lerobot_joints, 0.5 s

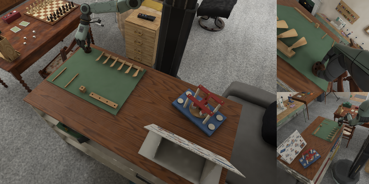R joints 71 37 44 37 -71 -79, 402 -554 929, 0 0 -100, 100 -1 0, 16, tips 20 31 148, 20 80 150, 8 53 89, -13 48 80. Torso joints 835. Base. Camera 1226 194 1851, -53 -20 -82, -38 92 2
{"j1.pos": 70.8, "j2.pos": 37.0, "j3.pos": 44.2, "j4.pos": 36.7, "j5.pos": -71.4, "j6.pos": -79.4, "grip.pos": 14, "thumb_x.pos": 19.7, "thumb_y.pos": 31.3, "thumb_z.pos": 148.3, "index_x.pos": 20.4, "index_y.pos": 80.4, "index_z.pos": 149.8, "middle_x.pos": 8.0, "middle_y.pos": 52.5, "middle_z.pos": 89.4, "ring_x.pos": -13.5, "ring_y.pos": 48.3, "ring_z.pos": 80.0, "t1.pos": 834.8, "forward.pos": 0.0, "left.pos": 0.0, "turn_left.pos": 0.0}

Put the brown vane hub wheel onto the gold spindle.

{"j1.pos": 70.8, "j2.pos": 37.0, "j3.pos": 44.3, "j4.pos": 36.7, "j5.pos": -71.4, "j6.pos": -79.3, "grip.pos": 6, "thumb_x.pos": 19.8, "thumb_y.pos": 37.5, "thumb_z.pos": 148.3, "index_x.pos": 21.5, "index_y.pos": 73.6, "index_z.pos": 149.9, "middle_x.pos": 7.8, "middle_y.pos": 52.9, "middle_z.pos": 89.2, "ring_x.pos": -14.2, "ring_y.pos": 48.3, "ring_z.pos": 79.5, "t1.pos": 834.8, "forward.pos": 0.2, "left.pos": 0.0, "turn_left.pos": 0.0}
